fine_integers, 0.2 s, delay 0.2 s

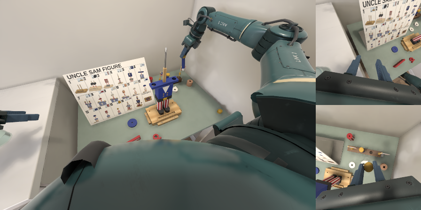R 586 -484 260, 33 11 -94, 34 -94 1, 27. L 466 253 283, 44 -37 -82, -65 -76 0, 45. Base. Head -29 52. Camera 96 -36 575, 54 -30 -78, -48 -88 0
58579,-48433,26000,-29943,-5206,-5434,2656,46608,25296,28266,26430,-9743,8328,4476,0,0,0,-5001,9013

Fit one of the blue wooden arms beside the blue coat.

52766,-46675,33568,-30992,-3421,-2505,39,46608,25289,28307,26432,-9741,8332,4476,-5,-9,0,-5000,9011
